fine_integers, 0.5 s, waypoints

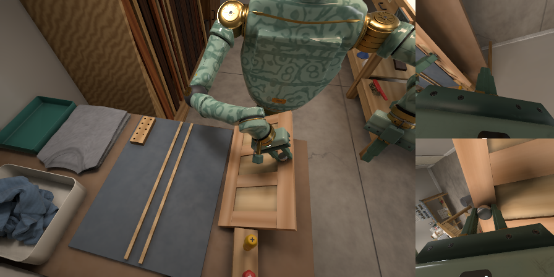R 465 26 946, -5 62 -78, 5 -78 -62, 30. L 479 232 1046, 30 -16 -94, 48 87 0, 0. Base. Camera 893 -108 1569, -57 -18 -80, -25 97 -3
46451,2630,94587,-24676,-824,401,2997,47937,23240,104640,7012,27095,-1180,0,0,0,0

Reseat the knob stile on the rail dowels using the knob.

46187,7119,88795,-28063,-905,267,0,47911,23251,104559,7014,27092,-1196,0,14,-6,-3
